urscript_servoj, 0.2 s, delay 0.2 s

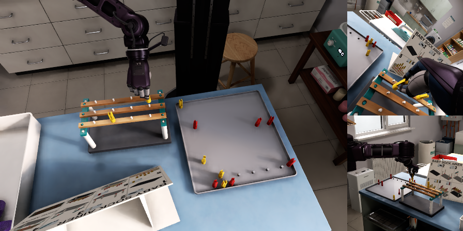R joints 100 52 -120 120 42 -54 81, 501 -157 217, 4 1 -100, 99 13 4, 0, tips 13 29 104, 14 46 105, 6 37 55, -8 35 49, -18 34 44. Torso joints 819. Base. Camera 940 -15 809, -53 -8 -84, -10 99 -3
servoj([1.7500, 0.9139, -2.0988, 2.0886, 0.7270, -0.9350, 1.4146])
rq_move(255)
set_thumb([0.013, 0.029, 0.104])
set_index([0.014, 0.046, 0.105])
set_middle([0.006, 0.037, 0.055])
set_ring([-0.008, 0.035, 0.049])
set_little([-0.018, 0.034, 0.044])
set_torso([0.819])
set_base([0.000, 0.000, 0.0000])

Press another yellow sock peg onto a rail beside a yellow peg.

servoj([1.8033, 1.1257, -2.1609, 1.9238, 0.9103, -0.6901, 1.0028])
rq_move(254)
set_thumb([0.013, 0.036, 0.102])
set_index([0.014, 0.040, 0.103])
set_ring([-0.008, 0.034, 0.049])
set_torso([0.817])
set_base([0.000, 0.000, -0.0003])
